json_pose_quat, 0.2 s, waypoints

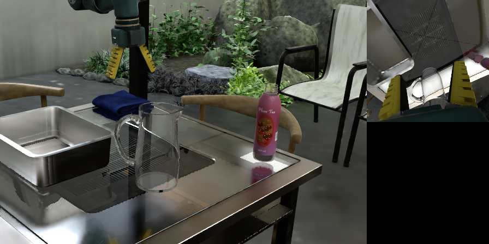R 350 -66 251, 8 4 -100, 23 97 6, 92. Camera 1356 -920 605, -64 68 -34, 72 70 4
{"arm": {"position": [0.350, -0.066, 0.251], "rotation": [0.035, 0.118, 0.992, 0.027], "gripper": 0.092}}

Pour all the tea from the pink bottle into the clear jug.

{}
